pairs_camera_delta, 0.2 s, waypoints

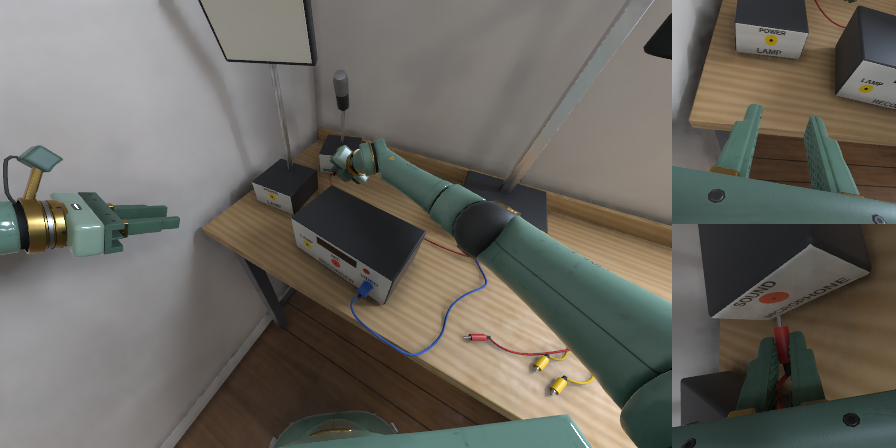R 3 -172 729, -42 -7 90, 75 53 39, 11. L -307 -13 407, 50 -10 86, 79 45 -41, 36. Base. Head -5 48. Camera 479, 0 -67 -74

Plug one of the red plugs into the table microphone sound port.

R: position x=-2 y=+3 z=-3 rotation rx=+0.0 ry=-0.1 rz=-0.1 grip=-11 | L: position x=+0 y=+0 z=+0 | base forward=+3 left=-1 turn_left=+0.0
